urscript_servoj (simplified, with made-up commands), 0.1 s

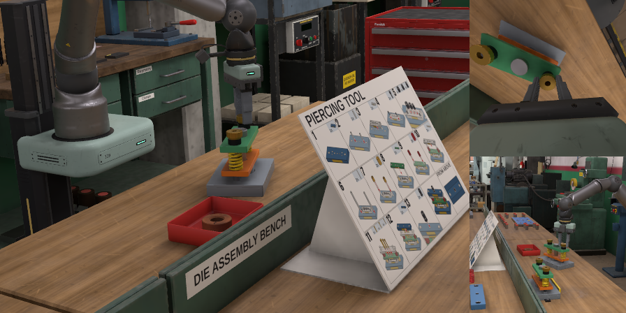R joints -138 -40 -124 92 -35 67 149, 583 -46 133, 0 0 -100, -79 61 0, 32. Torso joints 518. Base. Camera 1495 -1477 552, -53 80 -29, 84 54 -5
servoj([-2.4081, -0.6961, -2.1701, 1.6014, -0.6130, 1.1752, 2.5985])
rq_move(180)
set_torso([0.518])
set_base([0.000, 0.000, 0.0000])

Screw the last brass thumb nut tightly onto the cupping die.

servoj([-2.4093, -0.6965, -2.1711, 1.6005, -0.6131, 1.1754, 2.6026])
rq_move(208)
